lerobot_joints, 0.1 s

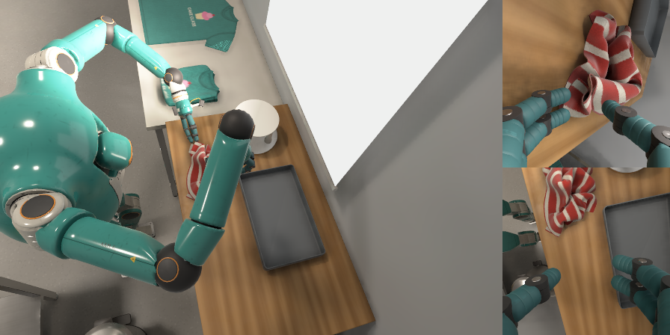R joints 97 59 -53 94 106 -104 69, 461 -157 308, 2 14 -99, 99 -13 0, 52, tips 0 -35 145, 12 34 147, -12 33 146. L joints 37 70 -47 115 -72 36 -51, 400 130 44, 18 -80 -57, 13 -56 82, 31, tips 0 25 145, 12 -24 147, -12 -24 146. Torso joints 481. Base. Camera 334 -547 1059, 21 44 -87, 96 -25 11
{"right_j1.pos": 97.0, "right_j2.pos": 59.5, "right_j3.pos": -52.7, "right_j4.pos": 94.2, "right_j5.pos": 105.5, "right_j6.pos": -104.4, "right_j7.pos": 68.6, "right_grip.pos": 41, "right_thumb_x.pos": 0.0, "right_thumb_y.pos": -34.9, "right_thumb_z.pos": 145.1, "right_index_x.pos": 11.5, "right_index_y.pos": 34.4, "right_index_z.pos": 146.7, "right_middle_x.pos": -11.5, "right_middle_y.pos": 33.5, "right_middle_z.pos": 146.4, "left_j1.pos": 36.7, "left_j2.pos": 70.1, "left_j3.pos": -46.9, "left_j4.pos": 115.3, "left_j5.pos": -72.2, "left_j6.pos": 35.9, "left_j7.pos": -51.3, "left_grip.pos": 25, "left_thumb_x.pos": 0.0, "left_thumb_y.pos": 24.6, "left_thumb_z.pos": 145.2, "left_index_x.pos": 11.5, "left_index_y.pos": -23.8, "left_index_z.pos": 146.9, "left_middle_x.pos": -11.5, "left_middle_y.pos": -24.1, "left_middle_z.pos": 146.1, "t1.pos": 481.2, "forward.pos": 0.0, "left.pos": 0.0, "turn_left.pos": 0.0}

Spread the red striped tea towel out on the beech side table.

{"right_j1.pos": 97.0, "right_j2.pos": 59.5, "right_j3.pos": -52.7, "right_j4.pos": 94.2, "right_j5.pos": 105.6, "right_j6.pos": -104.4, "right_j7.pos": 68.6, "right_grip.pos": 41, "right_thumb_x.pos": 0.0, "right_thumb_y.pos": -35.2, "right_thumb_z.pos": 145.1, "right_index_x.pos": 11.5, "right_index_y.pos": 34.5, "right_index_z.pos": 146.5, "right_middle_x.pos": -11.5, "right_middle_y.pos": 33.8, "right_middle_z.pos": 146.4, "left_j1.pos": 38.4, "left_j2.pos": 68.4, "left_j3.pos": -48.6, "left_j4.pos": 114.9, "left_j5.pos": -74.9, "left_j6.pos": 35.4, "left_j7.pos": -48.5, "left_grip.pos": 25, "left_thumb_x.pos": 0.0, "left_thumb_y.pos": 24.9, "left_thumb_z.pos": 145.3, "left_index_x.pos": 11.5, "left_index_y.pos": -23.7, "left_index_z.pos": 146.5, "left_middle_x.pos": -11.5, "left_middle_y.pos": -24.5, "left_middle_z.pos": 146.2, "t1.pos": 481.2, "forward.pos": 0.2, "left.pos": 0.0, "turn_left.pos": 0.0}
